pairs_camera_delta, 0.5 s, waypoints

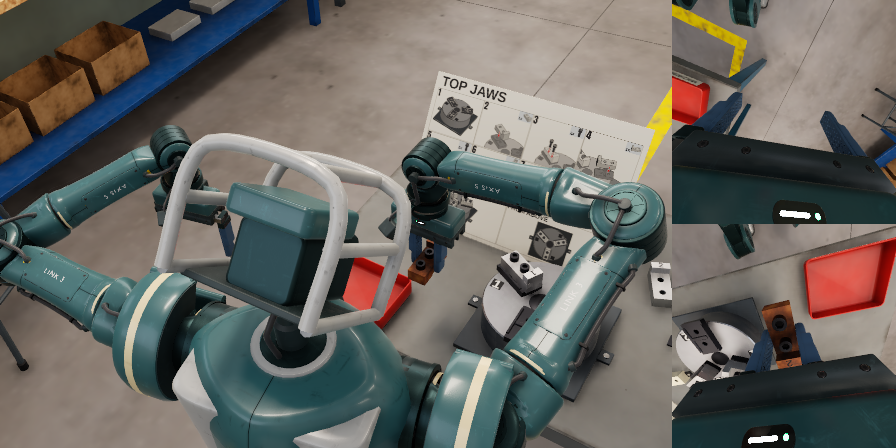R 154 59 1227, 9 72 69, -82 -34 46, 32. L -244 31 1316, 9 73 68, -92 -21 34, 110. Base. Camera 1054, -9 -72 -68

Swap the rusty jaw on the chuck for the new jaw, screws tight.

R: position x=-92 y=-14 z=+61 rotation rx=+0.3 ry=-0.1 rz=+0.1 grip=-32 | L: position x=+0 y=+0 z=+0 | base forward=+0 left=+0 turn_left=+0.0
